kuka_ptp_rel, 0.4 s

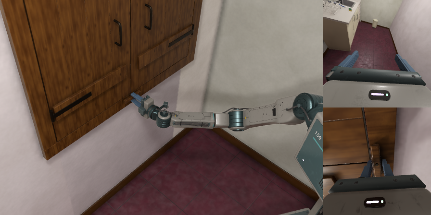R joints 21 36 65 -56 -44 -1, 665 -755 823, 53 -85 0, 0 0 -100, 31. L joints 51 106 109 -97 80 46, 414 609 1389, 84 32 -43, 44 -87 21, 110. Torso joints 642. Camera 953 559 2143, -22 -66 -72, -96 26 5

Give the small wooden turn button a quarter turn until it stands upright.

R: PTP_REL {A1 0.12, A2 0.02, A3 -0.17, A4 0.08, A5 0.11, A6 -4.16}
R: GRIP(0.0)
L: PTP_REL {A1 -0.25, A2 0.23, A3 0.00, A4 0.13, A5 -0.28, A6 0.08}
